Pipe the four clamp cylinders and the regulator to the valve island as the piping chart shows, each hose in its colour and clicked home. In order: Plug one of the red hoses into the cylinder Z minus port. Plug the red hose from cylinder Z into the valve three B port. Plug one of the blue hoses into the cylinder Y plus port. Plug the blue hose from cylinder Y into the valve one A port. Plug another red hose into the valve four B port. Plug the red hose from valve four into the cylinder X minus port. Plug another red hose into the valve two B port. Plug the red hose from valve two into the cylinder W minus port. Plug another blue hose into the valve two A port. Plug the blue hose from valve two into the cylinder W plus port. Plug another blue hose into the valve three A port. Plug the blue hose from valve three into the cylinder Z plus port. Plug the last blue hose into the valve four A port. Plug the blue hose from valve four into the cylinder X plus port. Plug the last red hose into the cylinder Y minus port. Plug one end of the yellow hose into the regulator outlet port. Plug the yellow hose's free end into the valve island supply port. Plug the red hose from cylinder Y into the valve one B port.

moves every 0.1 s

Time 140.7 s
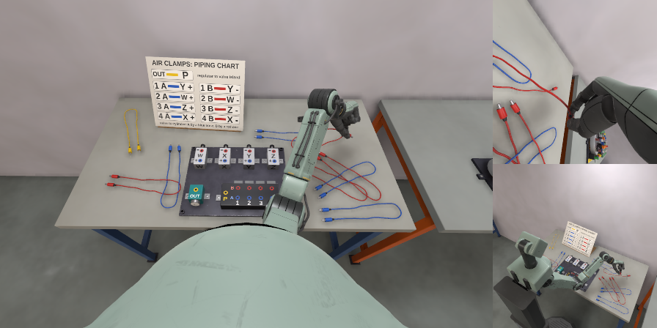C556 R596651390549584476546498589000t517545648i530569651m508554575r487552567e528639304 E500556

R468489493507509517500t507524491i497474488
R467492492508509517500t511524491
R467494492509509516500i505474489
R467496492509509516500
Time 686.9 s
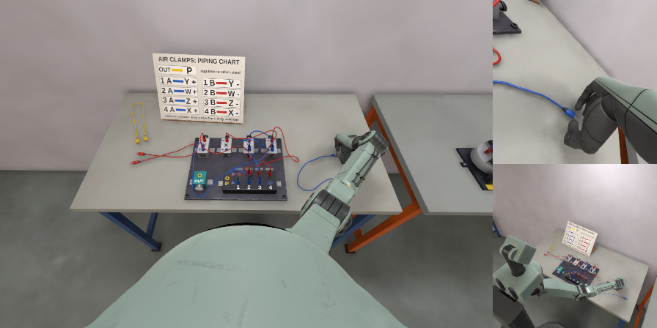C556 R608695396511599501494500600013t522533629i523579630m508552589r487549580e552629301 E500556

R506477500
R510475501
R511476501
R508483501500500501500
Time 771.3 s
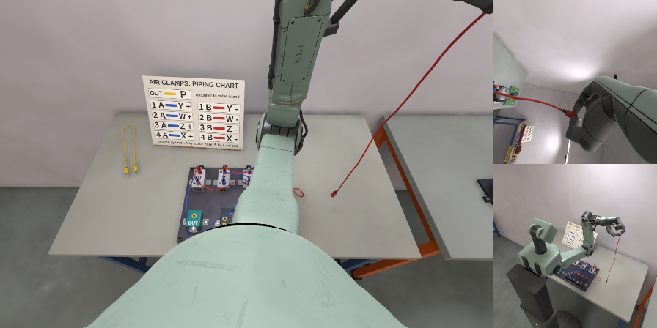C556 R588523331584527453554469579000t523542629i526568631m508554575r486552567e525598337 E500556

R539525494499501502500
R536525494498500501500
R532524495498500501500
R528522496499500501500
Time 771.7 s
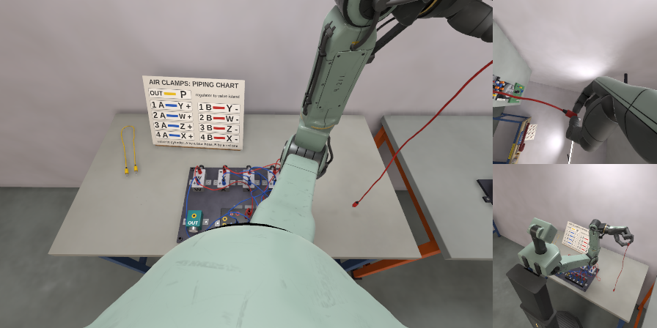C556 R605534328583527451556473578000t523542629i526568631m508554575r486552567e539608327 E500556

R524519496499500501500t501508497i501490494
R520517496t501507497i501491494
R516515497t501504498i500494496
R509513497
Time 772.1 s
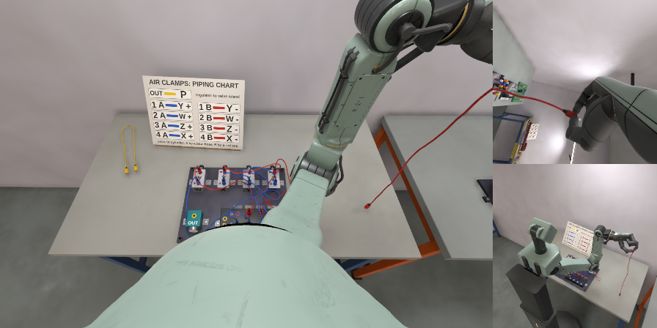C556 R614542326582528450556474578000t523541629i525568631m508554575r486552567e545615320 E500556

R503512496500500500500t500504499
R496512496
R489513497
R484517497
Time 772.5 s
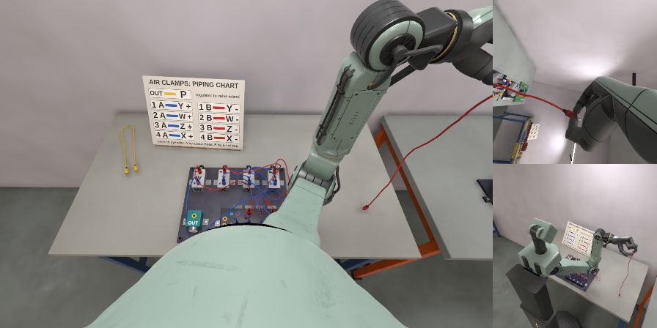C556 R613548325582528450556474579001t523541629i525567631m508554575r486552567e543620317 E500556

R480521497
R478525497
R477529497t500505498
R474532499t500507497i502492495
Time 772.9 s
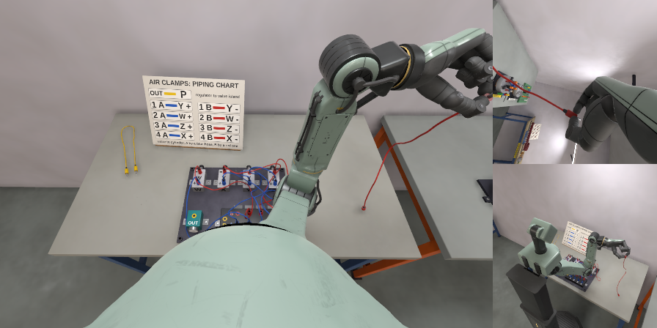C556 R604559323583528451556474579000t523541629i525567631m508554575r486552567e533631311 E500556

R470535500t500508497
R464536499t500509496i502491494
R458535498i502490494
R454535497t500510496i502489493
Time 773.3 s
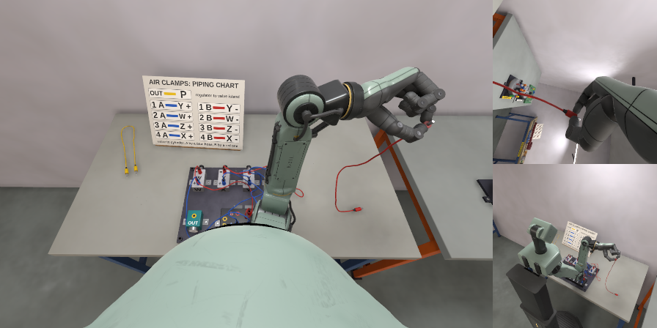C556 R588575323583527451556474579000t523541629i525568631m508554575r486552567e517644300 E500556

R452536496
R453536497500500502500
R455535500501498504500
R458534505501496505500
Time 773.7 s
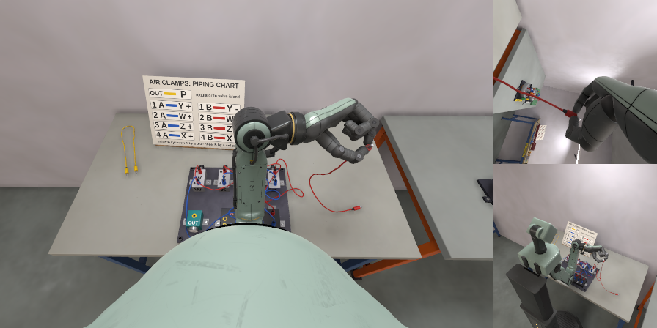C556 R567591322583529453554474580000t523542629i526568631m508554575r486552567e503654284 E500556

R462533511501494507500
R469533517502492509500
R476533522503490511500
R485534523502488512500
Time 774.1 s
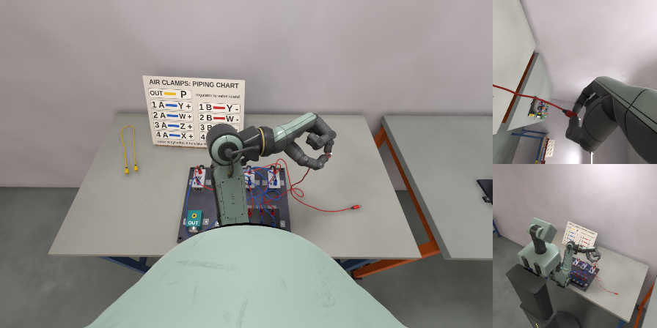C556 R554604328585538463548477585000t523542629i526568631m508554575r486552567e499657275 E500556

R495533523502487513500
R507532522502487514500
R515532521502486515500
R520531520501486515500
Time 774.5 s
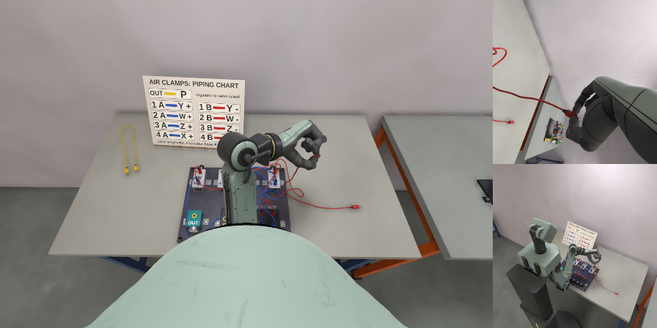C556 R554622340580557482532484593000t523542629i526568631m508554575r486552567e503659270 E500556

R522530518501487514500
R523531515501487513500
R524532511500487513500
R525534507500487513500
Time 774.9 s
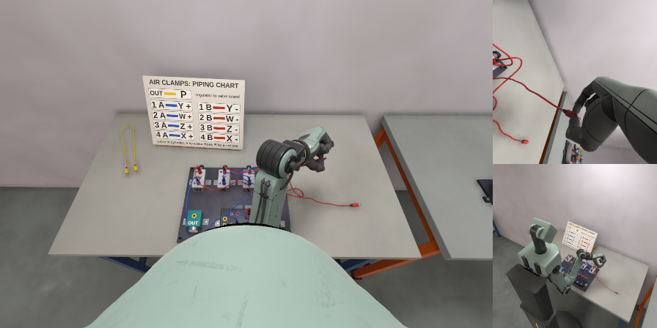C556 R564636347569572496517489598000t523542629i526568631m508554575r486552567e509660265 E500556

R527537504499488512500
R528538502499489511500
R529539501499490511500
R530540502498490510500
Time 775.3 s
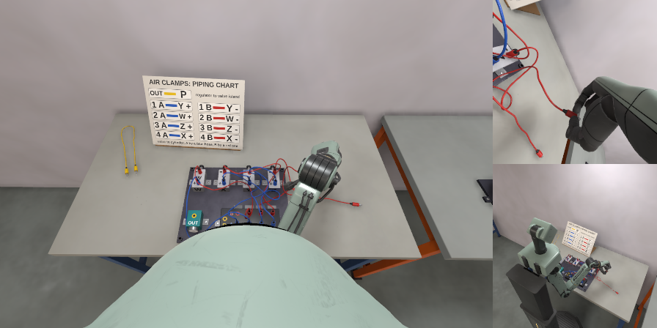C556 R575654349555583504502494600000t523542629i526568631m508554575r486552567e513661260 E500556

R532540504498491510500
R533540506498491510500
R534540508497491509500
R527530506498494506500
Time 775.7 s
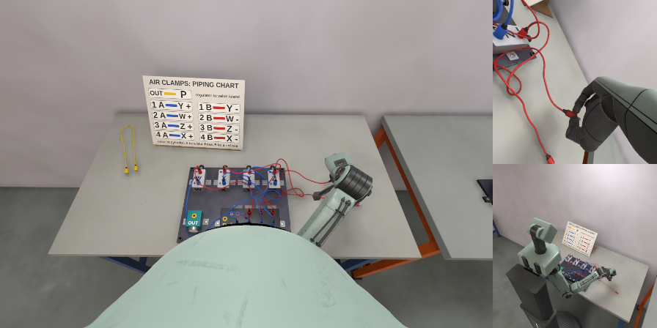C556 R588673352541591507488498599000t523542629i526568631m508554575r486552567e521659263 E500556

R513513502500497503500
hold
Rt501508497i501490494
Rt500505498i500493496
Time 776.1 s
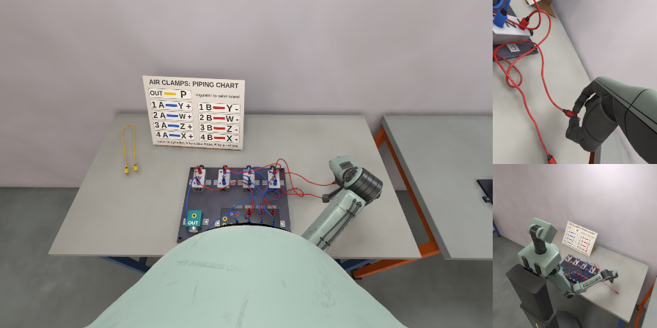C556 R591676352538592508486498599000t523542629i526568631m508554575r486552567e523658264 E500556

R501501501t500504498i500494496
R510512503499498502500
R523526506498496504500
R529532507498496504500
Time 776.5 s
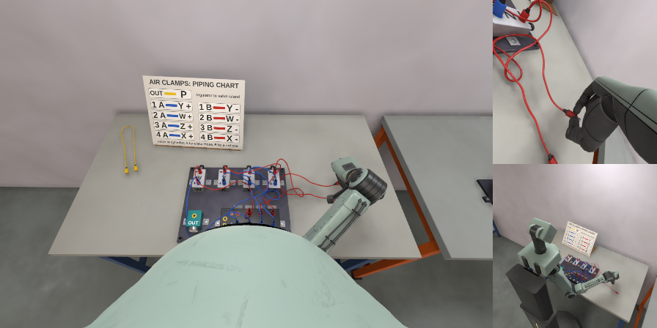C556 R594680353536593507484499599000t523541629i525567631m508554575r486552567e527657266 E500556

R527530506498497503500t500506498i501493496
R522526504499498502500t501507497i502492495
R516521503t501508497i502491495
R511516502t501509496i502490494
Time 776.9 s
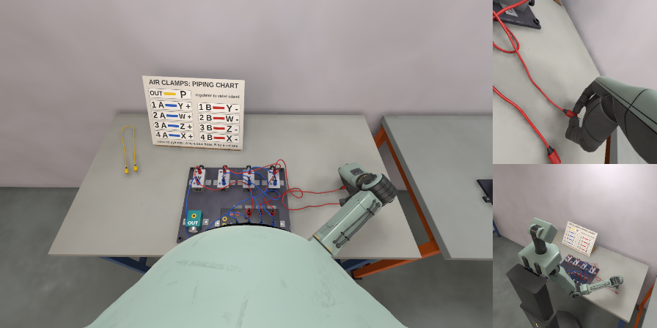C556 R606694355531595506480500598000t523541629i525567631m508554575r486552567e534654269 E500556

R507512502t501510496i502489493
R503509501
R500505500t500506497i501492495
R499503499t500504499i501494497
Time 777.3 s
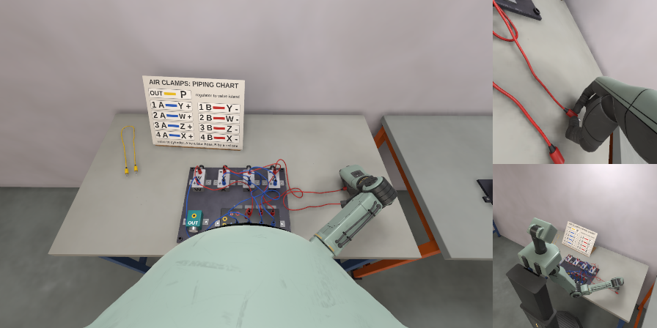C556 R608698356532595506480500598000t523541629i525567631m508554575r486552567e535654270 E500556

Rt500505498i501493496
Rt501507498
R500501500t501508497i502491495
hold
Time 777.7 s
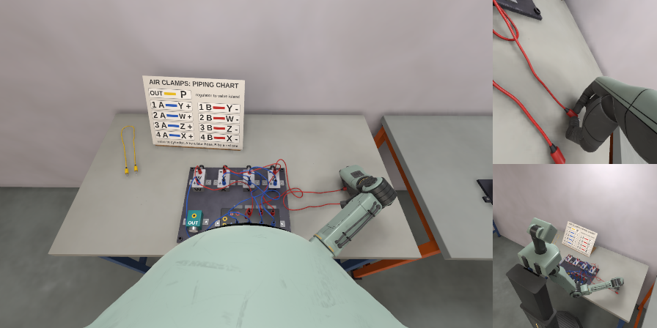C556 R608698356532595507480500598001t523541629i525567631m508554575r486552567e535654270 E500556

Rt500504499i501496498
Rt500499500i499500500
Ri500501500
Rt500499500i500501500
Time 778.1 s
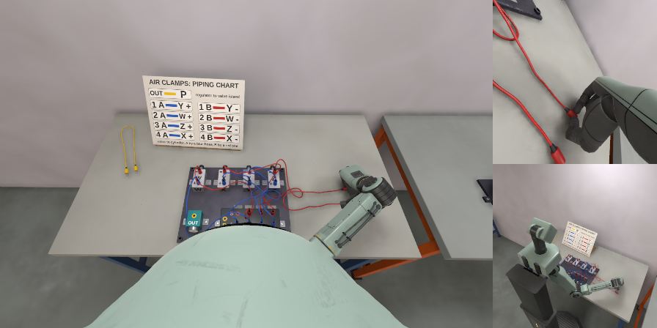C556 R608698356532595506480500598002t523540629i524568631m508554575r486552567e535654270 E500556

Rt500499500i500502500
Rt500497500i499502500
Rt500494500i499506500m500499502r500499502
Rt500492500i499509500m500499507r500498506
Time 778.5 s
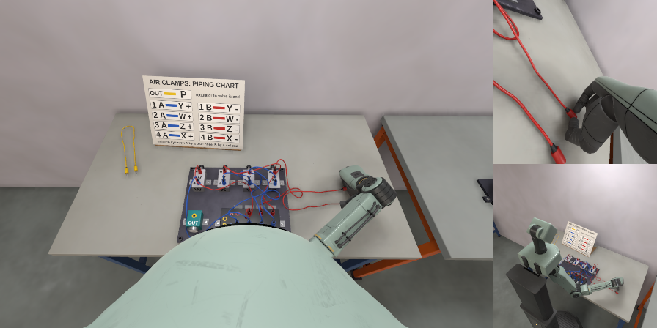C556 R608698356532595506480500598006t522537629i524571631m508553576r486552567e534654270 E500556

Rt500495500i499508500m500498509r500499507
Rt500499500m500499509r500499506
Rm500500507r500499506
Rm500501505r500498505
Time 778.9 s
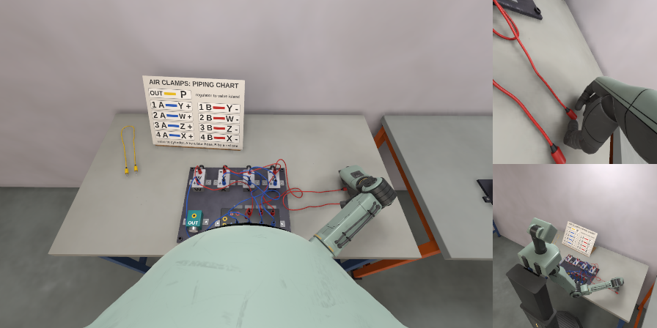C556 R608698356532595506480500598013t522533629i523579631m508552586r487550575e534654270 E500556

Rr500499504
hold
Rr500500501
hold
R500496500
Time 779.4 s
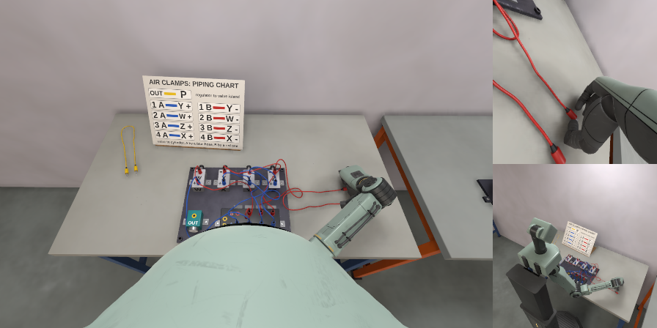C556 R608698356532595506480500598013t522533629i523579631m508552589r487549579e534654270 E500556

R500492500
R502485500
R505478501
R509475502
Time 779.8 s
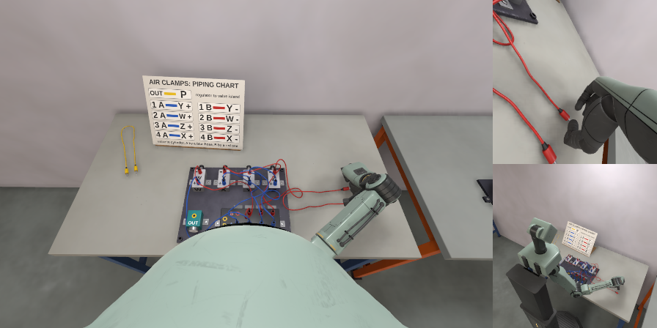C556 R609692356532594507480500598013t522533629i523579631m508552589r487549579e536653271 E500556

R511475502
R509480502
R507486502
R504493501
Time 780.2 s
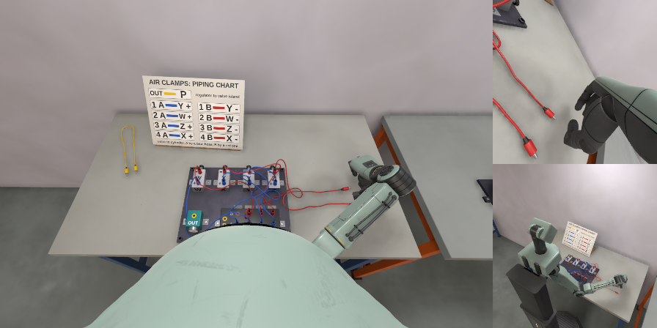C556 R612684357532595507480500598013t522533629i523579631m508552589r487549579e540651273 E500556

hold
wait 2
Rt500499502i499503503
Rt500490512i497514514
Rt501476520i496531519
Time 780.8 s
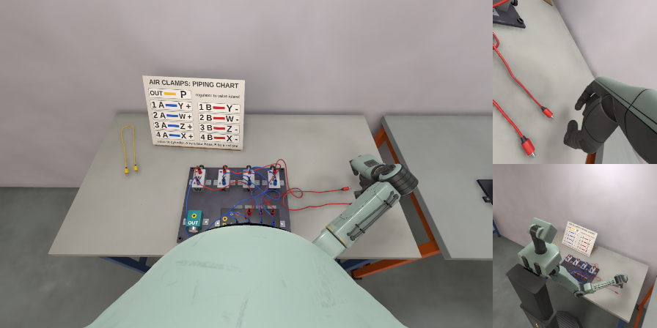C556 R613683357532595506480500598015t522533630i523581633m508552589r487549579e541650274 E500556

Rt499461517i498535514
Rt498465507i500528504
Rt497477499i501516498
hold
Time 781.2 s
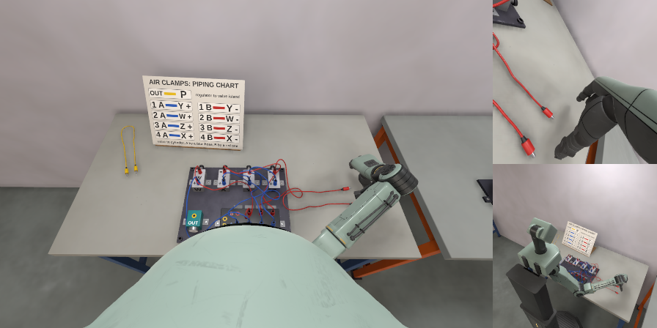C556 R613683357532595506480500598075t521493649i520620650m508553589r487549579e541650274 E500556

hold
hold
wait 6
R499500499t500506501i500492502
R498500499501500499500t500510501i500488502
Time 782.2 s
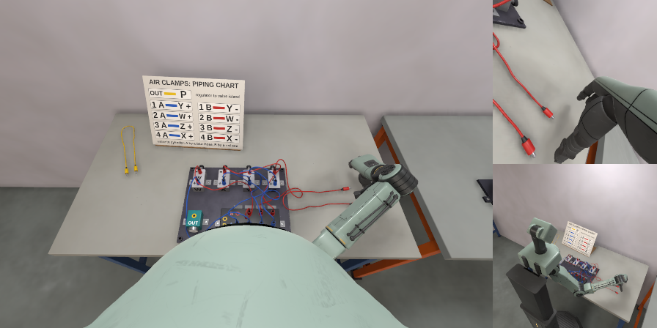C556 R613683357532594507480500598077t520491648i520621649m508553589r487549579e541650274 E500556

R498501499501500497500t500512501i500486501
R497502499501500496500t500511500i500488500
R496503499501501495500t499511500i499490500
R495503499501501494500t499511500i499490500
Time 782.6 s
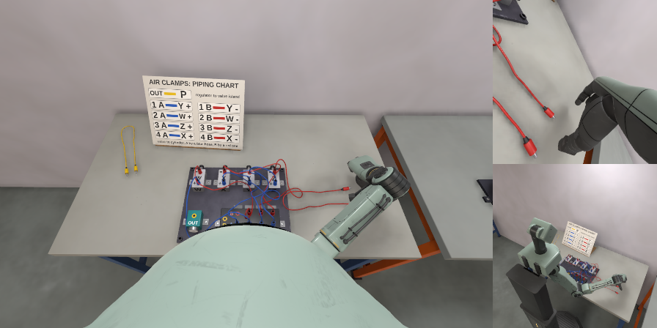C556 R612683357538592508481500598055t520505649i519605650m508553589r487549579e537652272 E500556

R495504499501500494500t500511500i500489500
R495503499502500494500t500511500i500489500
R495503499502500494500t500510500i500489500
R496503499501500494500t500509500i500489500
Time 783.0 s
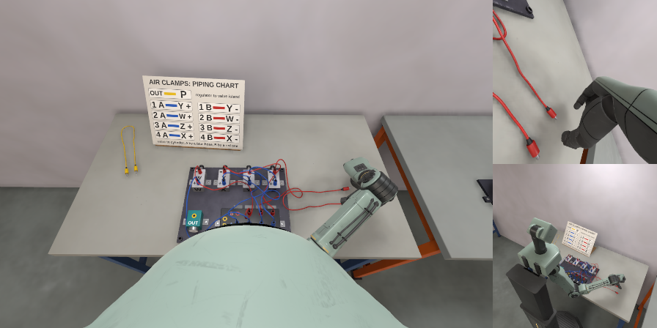C556 R610685356547588510481499598035t519518649i519591650m508553589r487549579e531655268 E500556

R496504499501500494500t500509500i501489500
R495503499502500493500t500510500i501489500
R495504498502500493500t500510500i500494500
R495504498501501494500t500510500i500494500
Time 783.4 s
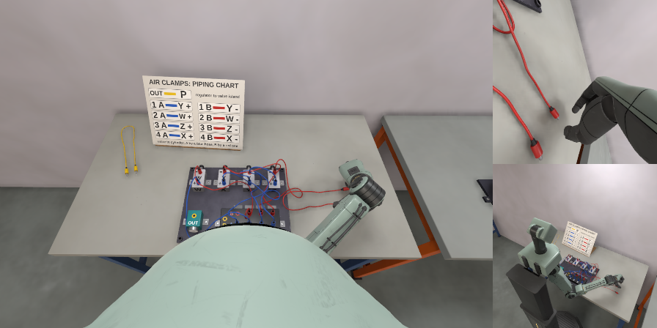C556 R609686356554583512481499598020t519528649i520581650m508552589r487549579e526658264 E500556

R495503499501501494500t500501499i500496499
R496503499502500494500t501506498i502489498m500500498r500500498
R496504499502500494500t500502500i500498500m500500501r500500501
R495503499501500494500t500502500i500499500m500500501r500500501
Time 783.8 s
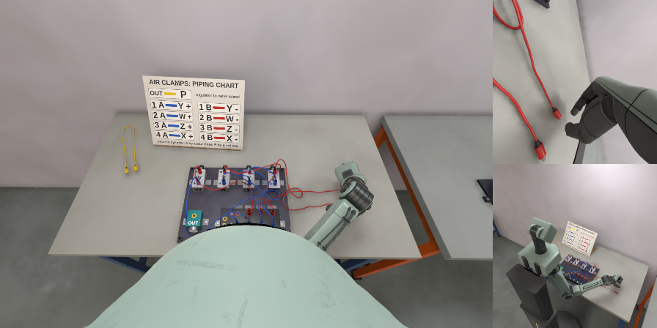C556 R607687355562577513481498598010t520534648i521574650m508552589r487549579e521659261 E500556

R495503499501500494500t500507499i500495499m500500499r500500499
R496504499502500494500t500500501i500502500m500500501r500500501
R495505498502500494500t500501500i500499500m499500500r500499500
R495503499501501494500t500498501i499505501m500500501r500500501
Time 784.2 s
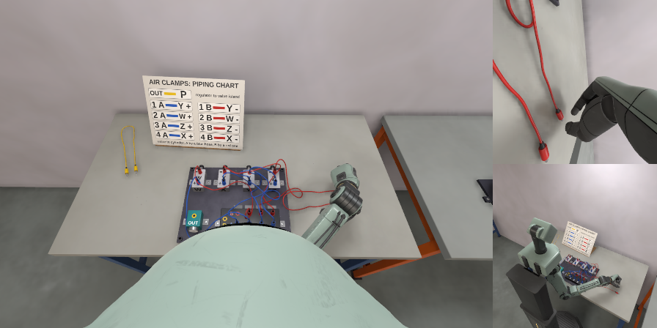C556 R605689355568571515481498598008t520536649i521574649m508552589r487548580e516661257 E500556

R496503499501501494500
R496503499502500493500
R495505498502500493500
R495504499501500494500
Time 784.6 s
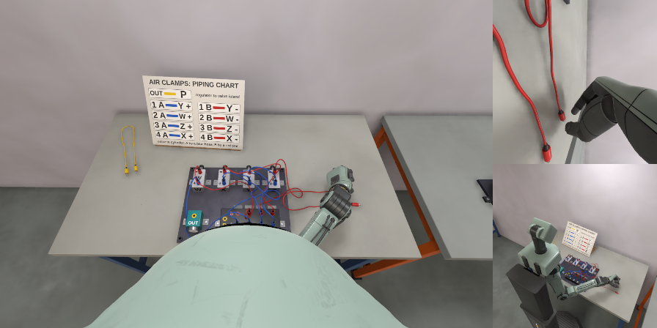C556 R604690354575564516482497598009t520536649i521576650m508552589r487548580e512661253 E500556

R496505499501500494500
R497506499502500494500
R497509499501500494500
R497511499501500494500
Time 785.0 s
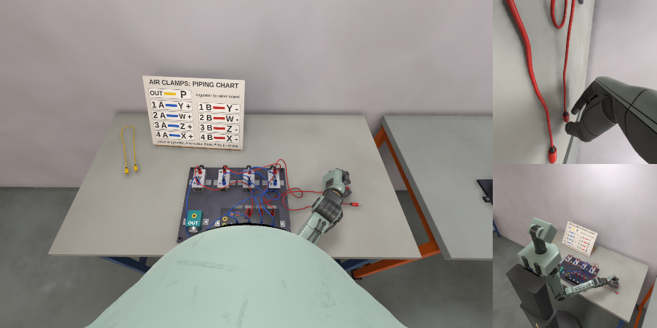C556 R602693354581556517482497598009t520536649i521576650m508552589r487548580e508662250 E500556

R499510500501500495500
R499510500501500496500
R499508500501500497500
R499506500500500498500
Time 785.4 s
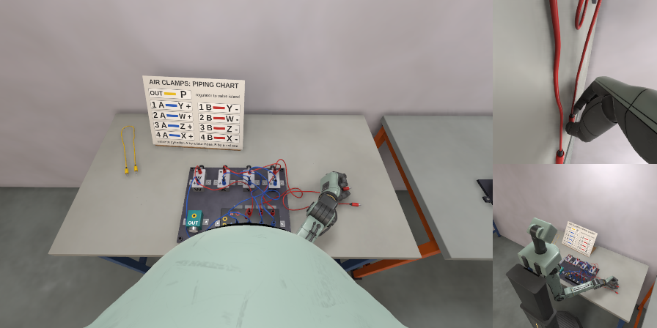C556 R602696354584551517482497598009t519536649i521576650m508552589r487548580e507662249 E500556

R500503500500500499500i500501500
R500503500
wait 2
Rt502502500
Rt501505500i500497500
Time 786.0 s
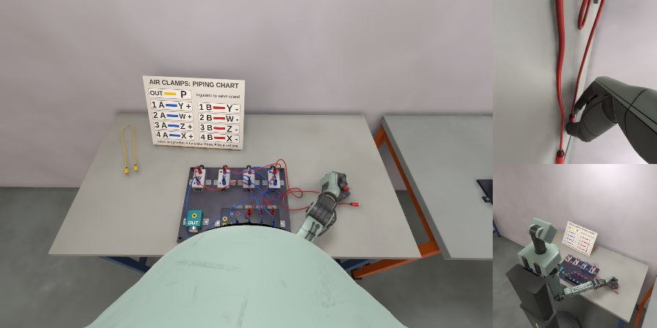C556 R602696354585549517482497598009t518536649i521576650m508552589r487548580e507662249 E500556

hold
Rt501505500i500496500
Rt501505500i501495500
Rt501505500
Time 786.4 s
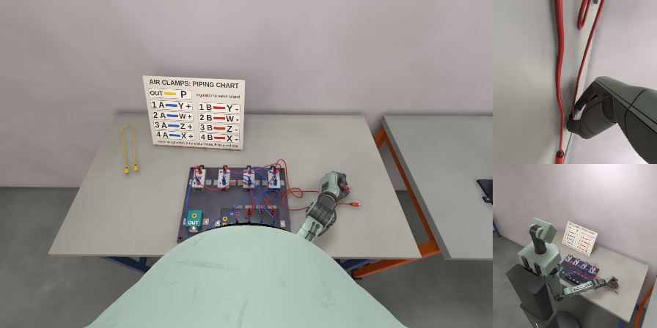C556 R602696354585549518482497598002t519542649i521574651m508552589r487548580e507662249 E500556

Rt501505500i501494500
Rt501502500i501493500
Rt501504498i501493498
Rt502512496i503487495m500500497r500500497
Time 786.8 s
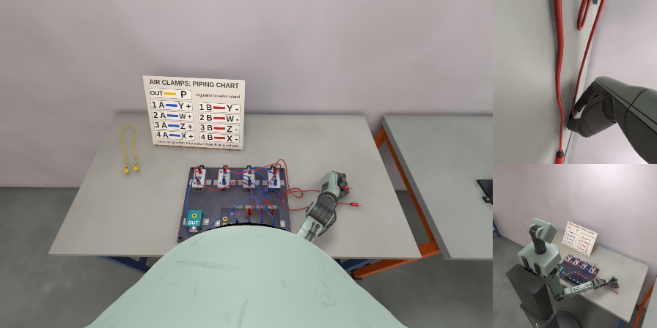C556 R602696354585549518482496598000t519543649i521573651m508552589r487549580e507662249 E500556

Rt503520493i504480492m500499496r500500496
Ri504479492
Rm500500496r500500497
Rt502518493i503478492m500500496r500500497
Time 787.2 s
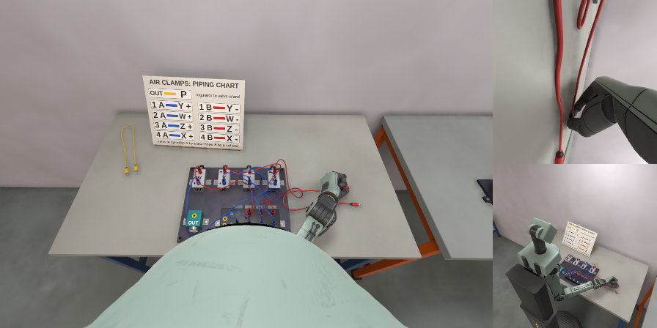C556 R602696355585549518482496598000t519545648i522572651m508552584r487549575e507662249 E500556

R500503499m500500496r500500497
R500499499m500500496r500501497
R500494499m500500496r500501497
R500485499t502515495i503482494m500500496r500501497
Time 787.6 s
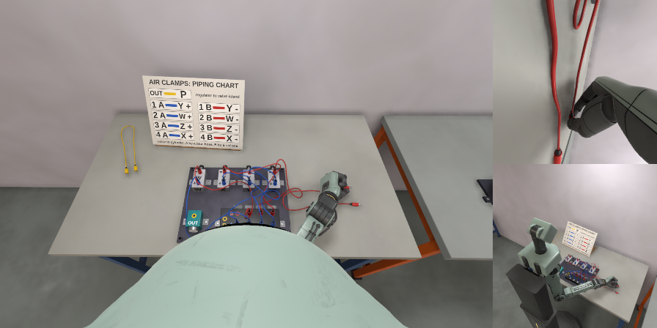C556 R602694354585550517482497598000t519545648i521571650m508552579r487550571e507662248 E500556

R500479500t502510497i502488496m500500497r500501497
R500482500t502508498i502490497m500501497r500501497
R500488500r500501498
R500494500m500502499r500502498
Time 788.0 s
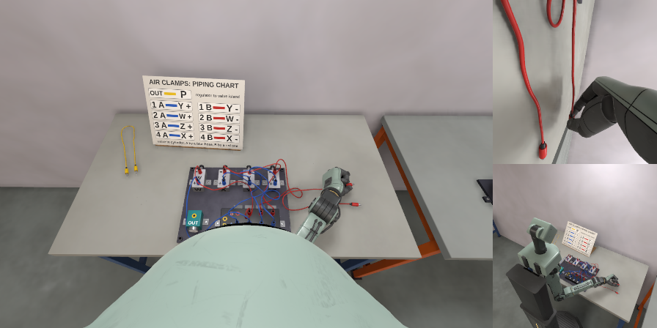C556 R602688354585550517482497598000t519544649i522572650m508553576r487551568e507662249 E500556

hold
hold
hold
R499498501500501500500
R498495501500502500500
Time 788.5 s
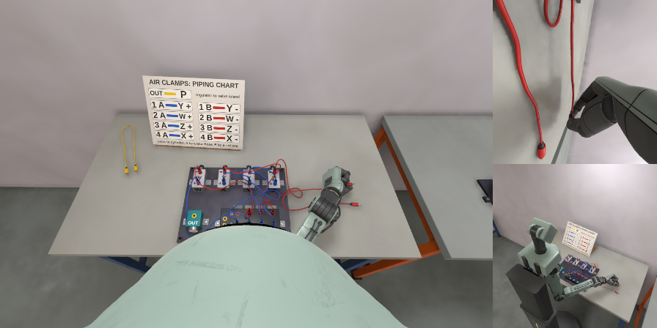C556 R602687354585550517482497598000t519544649i522572650m508554576r487552567e507662249 E500556

R496491502500503500500
R494488502500504500500
R492484503500505501500
R491481503500506501500
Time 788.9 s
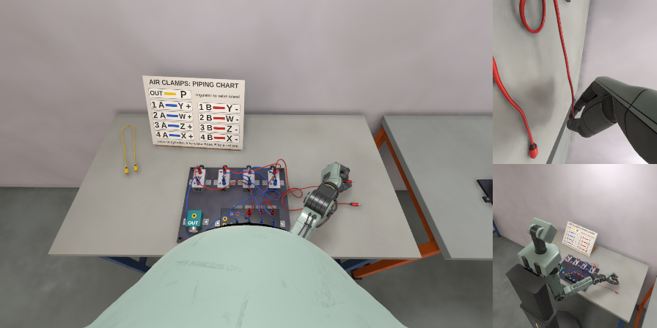C556 R599682355585551512488497599000t519544649i522572650m508554576r487552567e507662249 E500556

R489476505500507501500
R486474506500509502500
R483473506500510504500t502511496i501488496
R482472507500509504500t503513496i502486496
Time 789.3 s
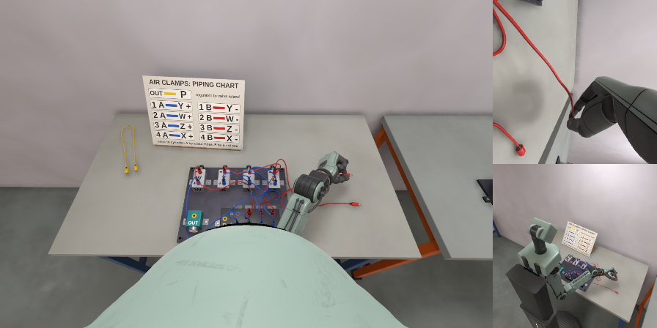C556 R593671357584554501501496600000t519544649i522571650m508554576r487552567e508662253 E500556

R480472508500509505500t503515495i502485495
R479472509501510506500t503517494i503483494
R478473509501510507500t503519494i503481493
R476474510501510507500t503520493i503480492
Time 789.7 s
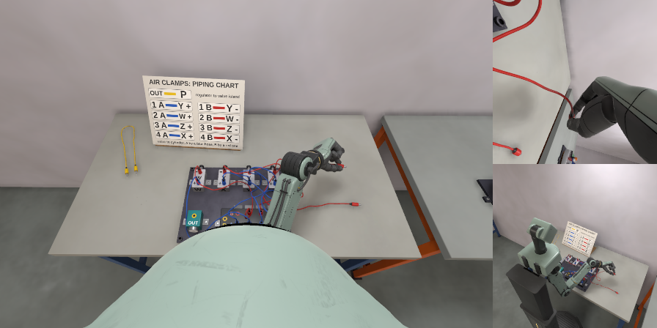C556 R584659360579561490516496599000t519544648i522571650m508554576r487552567e510660263 E500556

R475474510502510508500
R474475510502510509500
R474477510502509510500
R473479510503508510500
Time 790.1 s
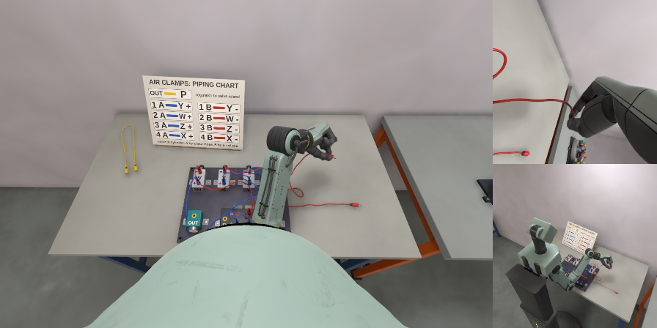C556 R572648363568571482531495595000t519544648i521571650m508554576r487552567e511657277 E500556

R472481510504507511500
R471483509504506513500
R470486509505505514500
R469488509506504514500
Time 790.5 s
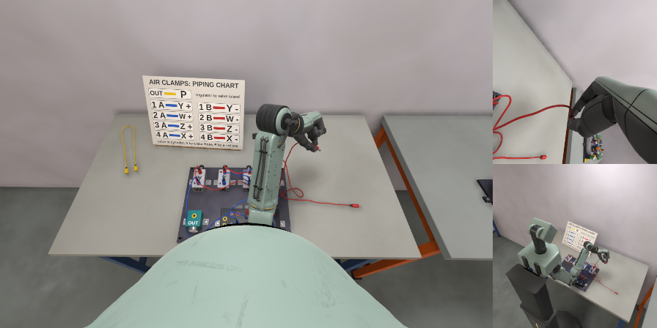C556 R558641367552583482541495591000t519544648i521571650m508554576r487552567e510652288 E500556

R469490508507503515500
R469492507507503516500
R469495505507501517500
R471497504508500517500
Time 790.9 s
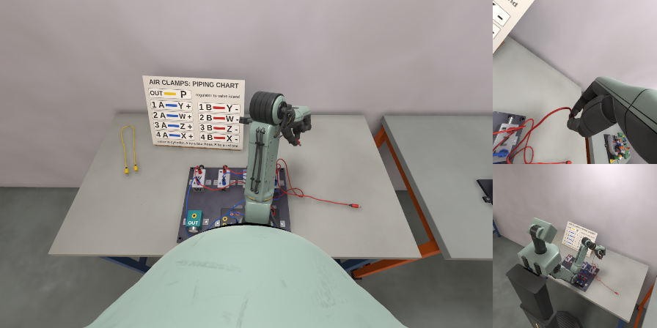C556 R545638370533594489546495589000t519544648i521571650m508554576r487552567e509650293 E500556

R472499502508499517500
R473501501508498518500
R474503499508497518500
R475505498508495518500
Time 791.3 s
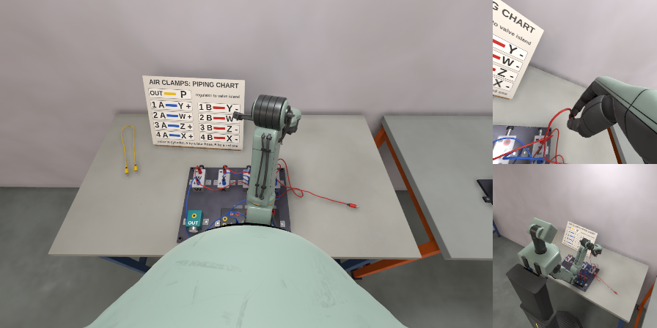C556 R529638372505600503545496589000t519544648i521571650m508554576r487552567e510651290 E500556

R478508497507494518500
R481512496507494518500
R485515495506493517500
R488517495504492516500
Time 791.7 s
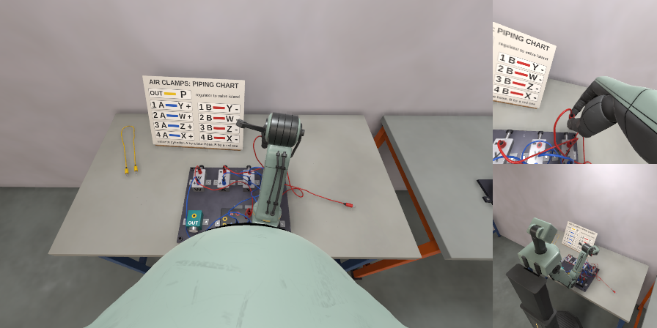C556 R519643370478597511537497593000t519544648i521571650m508554576r487552567e512655280 E500556

R492519494502492514500
R495520494502492513500
R498519494501493511500
R501518494500494508500
